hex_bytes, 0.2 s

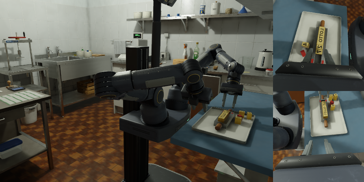R 273 307 815, 35 80 49, 81 0 -59, 39. L 502 374 1034, -31 81 -50, -85 0 53, 39. Base. Camera 456, 0 27 96, 100 0 0

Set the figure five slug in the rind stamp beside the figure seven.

800800800800800800A497EB79D7D68F27FA6B2990800800800
